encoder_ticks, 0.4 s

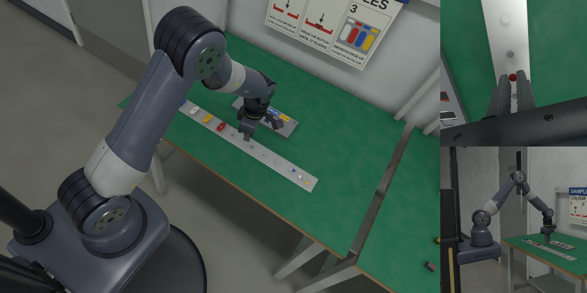R joints 13 49 83 -1 48 -114, 532 -113 55, 0 -1 -100, -98 -18 0, 11. Torso joints 506. Base. Camera -13 -318 849, 48 27 -84, 57 -82 7
2200,2602,2992,2042,2597,756,11,506,0,0,2048

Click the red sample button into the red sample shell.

2069,2598,3016,2042,2576,987,9,506,0,0,2048
